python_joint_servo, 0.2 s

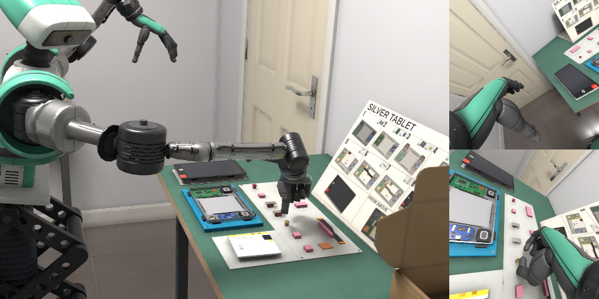R joints 98 54 -94 59 126 -66 -65, 620 -339 890, 0 1 -100, 48 88 1, 5, tips 17 32 106, 18 61 108, 7 43 74, -10 40 66, -21 39 59. L joints 116 65 -58 126 -90 105 -122, 400 208 1166, 0 0 -100, -100 0 0, 96, tips 15 12 123, 21 -106 124, 4 -106 125, -13 -107 122, -28 -104 102. Torso joints 208. Base. Camera 83 -1512 1494, 29 90 -33, 96 -29 3
right.servo_j([1.709, 0.938, -1.645, 1.025, 2.201, -1.146, -1.139])
right.gripper.move(0.005)
right.move_thumb(0.017, 0.032, 0.106)
right.move_index(0.018, 0.061, 0.108)
right.move_middle(0.007, 0.043, 0.074)
right.move_ring(-0.010, 0.040, 0.066)
right.move_little(-0.021, 0.039, 0.059)
left.servo_j([2.021, 1.141, -1.021, 2.196, -1.567, 1.833, -2.127])
left.gripper.move(0.096)
left.move_thumb(0.015, 0.012, 0.123)
left.move_index(0.021, -0.106, 0.124)
left.move_middle(0.004, -0.106, 0.125)
left.move_ring(-0.013, -0.107, 0.122)
left.move_little(-0.028, -0.104, 0.102)
torso.move(0.208)
base.move(0.000, 0.000, 0.000)

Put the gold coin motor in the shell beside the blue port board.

right.servo_j([1.701, 0.927, -1.655, 0.995, 2.201, -1.137, -1.143])
right.gripper.move(0.006)
right.move_thumb(0.017, 0.031, 0.107)
right.move_index(0.017, 0.062, 0.108)
right.move_little(-0.021, 0.039, 0.060)
left.servo_j([2.023, 1.141, -1.019, 2.196, -1.565, 1.835, -2.127])
